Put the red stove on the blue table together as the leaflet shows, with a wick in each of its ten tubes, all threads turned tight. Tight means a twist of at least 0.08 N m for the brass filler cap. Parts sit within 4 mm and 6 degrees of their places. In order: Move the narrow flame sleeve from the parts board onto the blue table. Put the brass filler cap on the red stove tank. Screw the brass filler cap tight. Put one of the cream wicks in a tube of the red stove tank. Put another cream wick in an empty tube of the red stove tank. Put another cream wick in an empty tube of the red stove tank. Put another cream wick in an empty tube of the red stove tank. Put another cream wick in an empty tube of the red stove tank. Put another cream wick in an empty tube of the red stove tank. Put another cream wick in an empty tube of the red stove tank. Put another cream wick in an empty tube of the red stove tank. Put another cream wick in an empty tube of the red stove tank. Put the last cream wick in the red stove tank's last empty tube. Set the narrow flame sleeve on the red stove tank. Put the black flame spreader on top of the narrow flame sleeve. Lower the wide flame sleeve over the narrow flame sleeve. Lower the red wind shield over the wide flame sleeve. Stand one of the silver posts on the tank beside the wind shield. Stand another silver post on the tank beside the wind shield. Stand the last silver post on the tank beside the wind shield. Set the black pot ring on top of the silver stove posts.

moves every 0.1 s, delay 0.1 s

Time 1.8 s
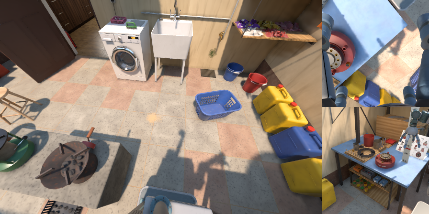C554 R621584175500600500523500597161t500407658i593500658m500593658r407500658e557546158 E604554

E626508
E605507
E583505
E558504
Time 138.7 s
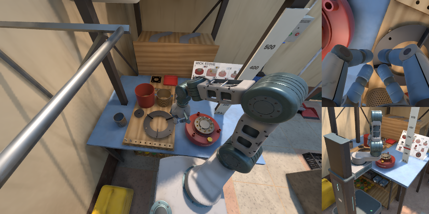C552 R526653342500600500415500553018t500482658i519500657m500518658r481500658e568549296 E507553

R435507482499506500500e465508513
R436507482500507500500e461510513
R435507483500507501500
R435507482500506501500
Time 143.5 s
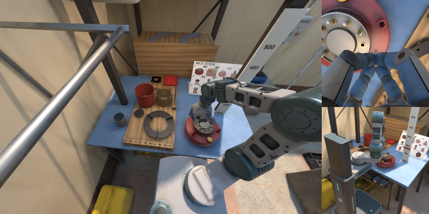C552 R559650341499600499412500548003t500491658i511500657m500512658r489500658e580547284 E507553

R513513503500499499500
R503508501t500510494i488501493r513501493
hold
hold
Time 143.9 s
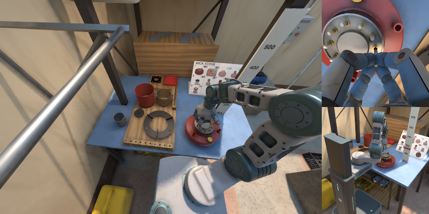C552 R565655342500600499411500546003t500491658i511500657m500512658r489500658e581547286 E507553

Rt500509495i490501495m500487493r511501494
Rt500507496i492501496m499488494r509501495
R500502500i492501496r510501495
R501504500i492501496r510501495
R501507501i492501496r510501496
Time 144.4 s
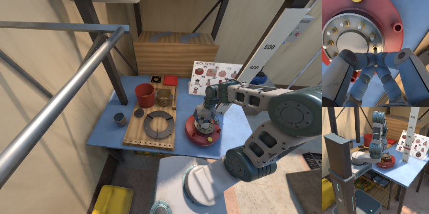C552 R565655342500600499411501546003t500490658i511500657m500512658r489500658e581547286 E507553

R501509501
R500512500i492501496m499488494r510501495
R499517500
R499518500e499506508
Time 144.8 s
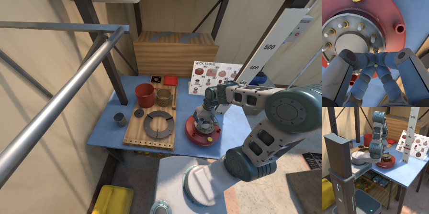C552 R565659342500600499411501546003t500490658i511500657m500512658r489500659e580548289 E507553

R500516499e499506507
R501510498t500504498i496501498m500494497r505501497
R500504500t500501500i499500500m500499500r500500501
Rt500498500i502500500m500502500r498500500
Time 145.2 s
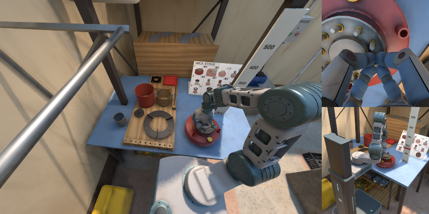C552 R565665342500600499411501546003t500490658i512500657m500512658r489500658e579550293 E507553

Rt500496500i504500500m500504500r496500500
Rt500491499i509500499m500508499r491500499
Rr493500499
Rt500496500i503500500m500503499r496500499
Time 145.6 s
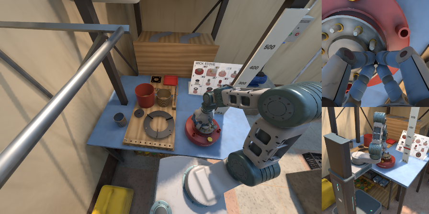C552 R565665342500600499411501546012t500485658i516500657m500516658r485500658e579550293 E507553

R500498500t500499500
R500493500m500499500
R499486500m500499500
R494474499
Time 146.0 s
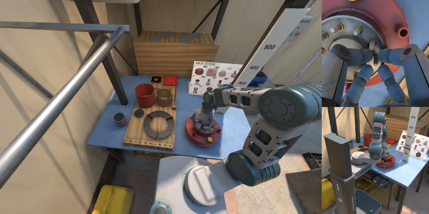C552 R565664342500600499411501546019t500481658i519500657m500519658r481500658e580550292 E507553

R486466498
R470469496
R455479493500500500500
R442492492
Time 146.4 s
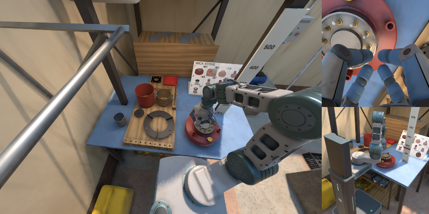C552 R559652341500600500411500546019t500481657i519500657m500519658r481500657e580547285 E507553

R436501490
R434506490
R433507489
R433507489
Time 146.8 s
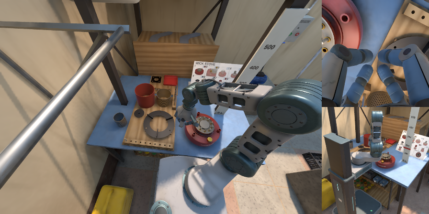C552 R533651337501600500411501546019t500481657i519500657m500519658r481500657e572547290 E507553

R433507489
R434507490
R434507490e457512516
R434507490
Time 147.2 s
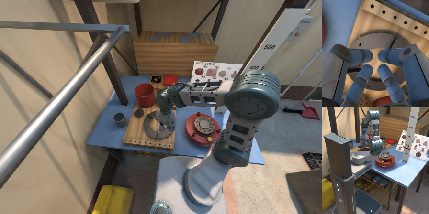C552 R505654332501600500411501546019t500481657i519500657m500519658r481500657e556550300 E507553

R435507489
R434507490
R434508490
R435508489
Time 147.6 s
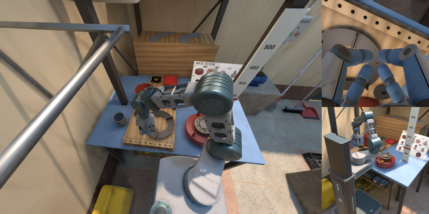C552 R477657327501600500411501546019t500481657i519500657m500519658r481500657e535556305 E507553

R435511490
R441520491501500501500
R451530493
R468538495
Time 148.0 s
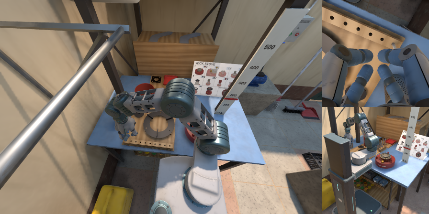C552 R450662322501600500411501546019t500481657i519500657m500519658r481500657e513564308 E507553

R484540498e478525503
R495533500e490520503
R500521501
R501510501
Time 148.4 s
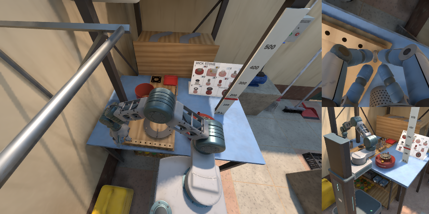C552 R441678321501600500411501547019t500481657i519500657m500519658r481500657e501574309 E507553

hold
hold
hold
hold
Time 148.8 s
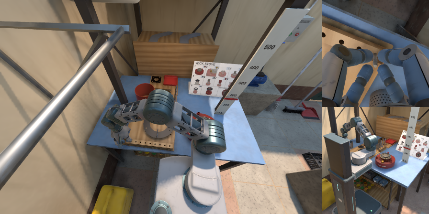C552 R441680321500600500411500546019t500481657i519500657m500519658r481500657e500576309 E507553

R500500500500498500500t500505500i495500500m500495500r505500500
hold
Rt500505500i495500500m500494500r505500500
R500499501500501500500t500505500i495500500m500494500r505500500
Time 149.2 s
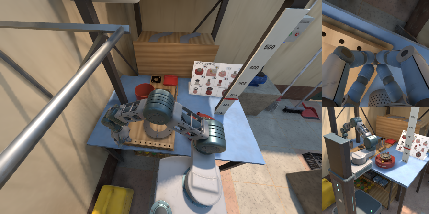C552 R441680321500600500411500545011t500486657i515500658m500515658r485500658e500576309 E507553

Rt500505500i495500500m500494500r505500500
R500499500500499500500t500505500i495500500m500494500r505500500
R501494500500499500500t500500499i494500499m500499499r501500499
R501487500500501500500t500504497i495500497m500494496r505500497
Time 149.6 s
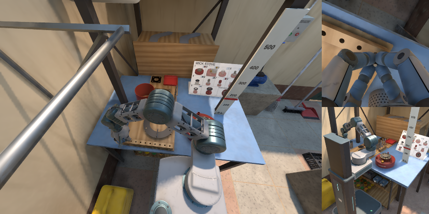C552 R441680321500600500411500545005t500489659i512500659m500512659r487500659e500576309 E507553

R503474500500502500500t500507496i491500494m500489493r510500494
R507464501500503500500t500509496i490500494m500486493r513500494
R520461504500504500500t500507497i492500495m500489495r510500495
R535464508500506500500i491500495m500488494r511500495
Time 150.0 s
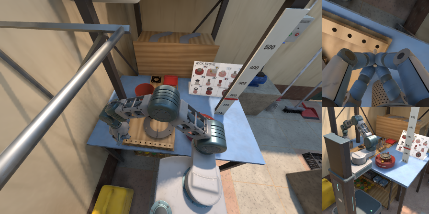C552 R443668321500600501412499548003t500489658i511500657m500511658r488500658e505570308 E507553

R549474511500509500500t500508496i489500494m500487493r512500494
R558484512499510499500t500509495i488500493m500486492r513500493
R562491513499511499500
R562493514500511499500
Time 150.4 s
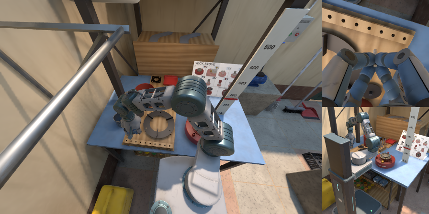C552 R464658326499600500419499558003t500489657i510500657m500511658r489500658e523560307 E507553

R563494514500511499500i488500494
R563494514500511499500
R563494514499512499500
R563494513499512499500
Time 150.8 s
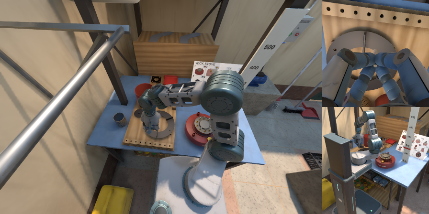C552 R491656332500600501430499571003t500490657i510500657m500511658r489500658e543553304 E507553

R563494514500511499500
R563494514500511499500
R562494514500511500500
R562494513500511500500
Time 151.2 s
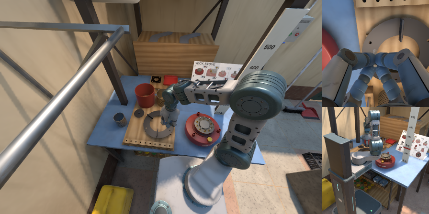C552 R517653339500600500442499582003t500490657i510500657m500511658r489500658e561549299 E507553

R563494513500512499500
R563494514500512499500
R562495514500511499500
R560497513500511499500
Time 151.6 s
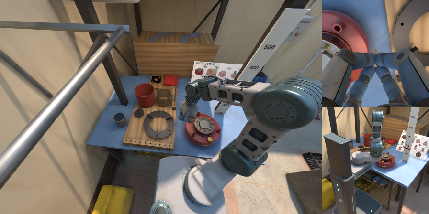C552 R544651345499600501457499590003t500490657i510500657m500511658r489500658e574548292 E507553

R553502511500510499500
R543507510500508499500
R527510506500505499500e506504504
R512511503e503505504
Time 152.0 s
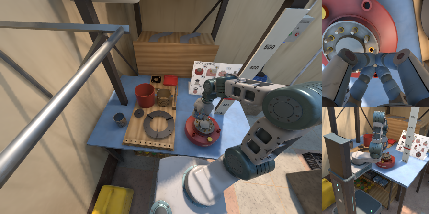C552 R564652349500600500469500595003t500490657i510500657m500511658r489500658e580548290 E507553

R504507500
hold
hold
hold
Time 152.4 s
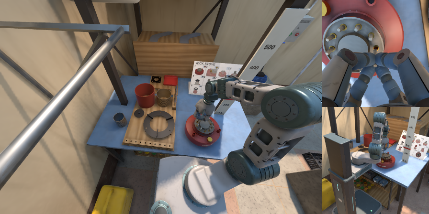C552 R566655350500600500470500595003t500490657i510500657m500511658r489500658e581549291 E507553

R499503500
R499506500
R499509500
R499510500
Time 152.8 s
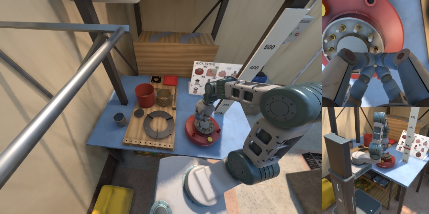C552 R566656350501600500470500595003t500490657i510500657m500511658r489500658e580549292 E507553

R500514500
R500518500
R500518500
R500514499t500506497i491500495m499489494r510500494
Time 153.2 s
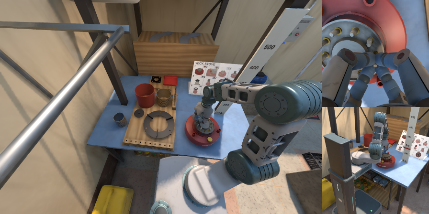C552 R566663350501600500470500595003t500490657i510500657m500511658r489500658e579551296 E507553

R501507500t500502499i497500498m500496498r504500498
Rt500499500i501500500m500501500r499500500
Rt500497500i503500500m500503500r497500500
R500500500t500495500i505500500m500505500r495500500
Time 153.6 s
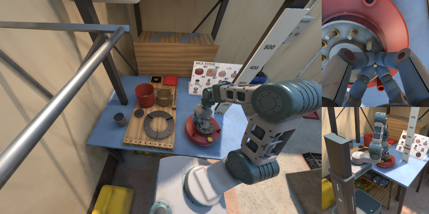C552 R566665350501600500470500595005t500488658i512500658m500512658r487500658e579552298 E507553

Rt500493500i508500500m500508500r493500500
Rt500495500i506500500m500506499r495500500
R500500500i503500500m500503499r498500500
R500497500
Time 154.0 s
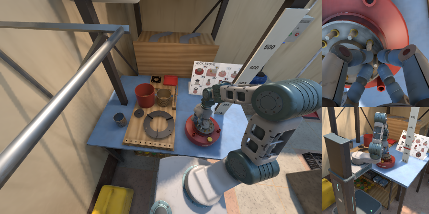C552 R566665350501600500470500595019t500482658i519500658m500519658r482500658e579552298 E507553

R500492500m500499500
R498483500
R494474500
R484470501t500488500i512500500m500512500r488500500
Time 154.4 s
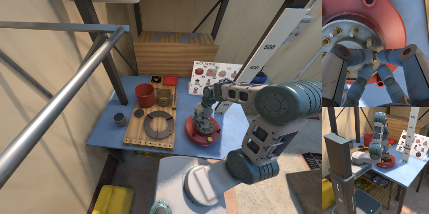C552 R565660350501600501470500595019t500481658i519500658m500519657r481500658e579551295 E507553

R472473502t500476500i524500500m500524500r476500500
R459482504t500472500i534500500m500534500r466500500
R449492505t500473500i528500500m500528500r472500500
R443501505r482500499
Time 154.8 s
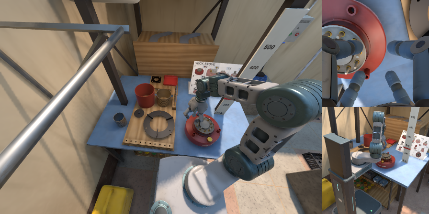C552 R552650351501600501470499595070t500456658i545500658m500544658r456500658e577549292 E507553

R441505505r492500499
R441506504500500501500
R442506504
R442506505e469510522
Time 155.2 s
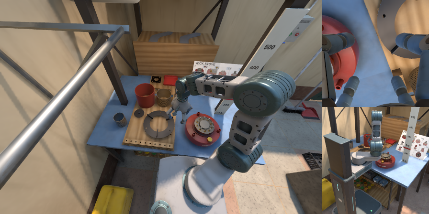C552 R527652352501600500470500595094t500443658i556500658m500556658r444500657e566550301 E507553

R442507505e466513521
R442507504
R441506505
R441506505
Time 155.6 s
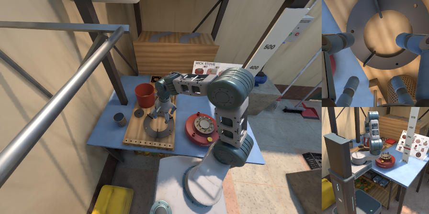C552 R503655354501600500470500595094t500443658i556500658m500556658r443500657e551555310 E507553

R442506505
R442506505
R442506505
R442507504
